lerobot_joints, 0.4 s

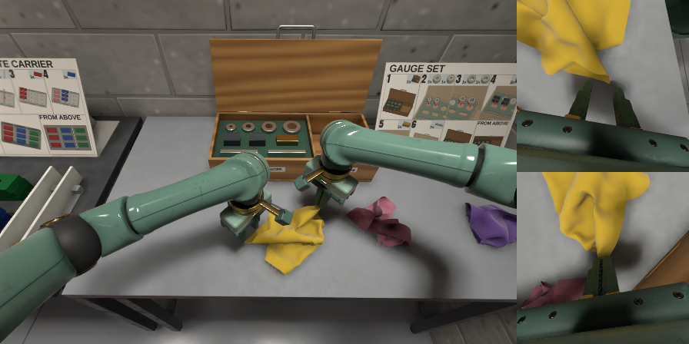R joints 72 34 -89 92 99 -94 -45, 470 -160 73, 0 0 -100, 73 68 1, 2. L joints 51 13 -70 94 91 -123 -20, 399 24 60, 0 0 -100, -74 67 0, 33. Torso joints 390. Base. Head 0 50. Camera 126 0 602, 64 0 -77, 0 -100 0
{"right_j1.pos": 72.3, "right_j2.pos": 33.7, "right_j3.pos": -89.3, "right_j4.pos": 92.0, "right_j5.pos": 99.0, "right_j6.pos": -94.3, "right_j7.pos": -44.7, "right_grip.pos": 2, "left_j1.pos": 51.3, "left_j2.pos": 13.3, "left_j3.pos": -70.2, "left_j4.pos": 94.4, "left_j5.pos": 90.6, "left_j6.pos": -122.6, "left_j7.pos": -19.6, "left_grip.pos": 30, "t1.pos": 390.0, "forward.pos": 0.0, "left.pos": 0.0, "turn_left.pos": 0.0, "pan.pos": -0.1, "tilt.pos": 50.0}

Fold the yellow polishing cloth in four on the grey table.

{"right_j1.pos": 72.3, "right_j2.pos": 33.7, "right_j3.pos": -89.2, "right_j4.pos": 92.0, "right_j5.pos": 99.0, "right_j6.pos": -94.3, "right_j7.pos": -44.7, "right_grip.pos": 4, "left_j1.pos": 48.9, "left_j2.pos": 11.6, "left_j3.pos": -70.0, "left_j4.pos": 89.2, "left_j5.pos": 84.5, "left_j6.pos": -117.5, "left_j7.pos": -25.6, "left_grip.pos": 30, "t1.pos": 389.9, "forward.pos": -0.1, "left.pos": 0.0, "turn_left.pos": 0.0, "pan.pos": -0.1, "tilt.pos": 50.0}
